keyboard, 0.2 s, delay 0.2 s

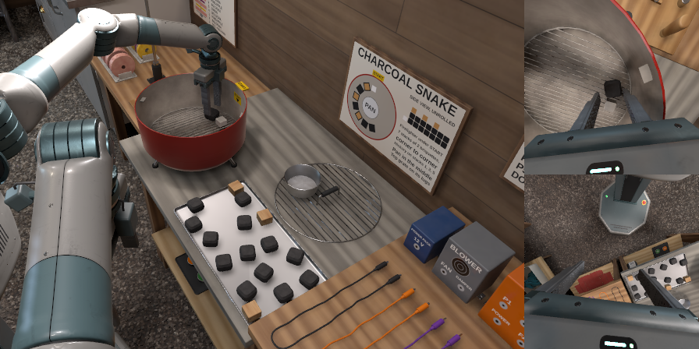R -200 592 372, 0 100 0, -1 0 100, 128. L -146 905 1266, 0 100 0, 47 0 88, 54. Base. Camera 1034, 2 70 72, 100 -3 0

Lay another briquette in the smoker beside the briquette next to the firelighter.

L> d16 r29 s33 e2
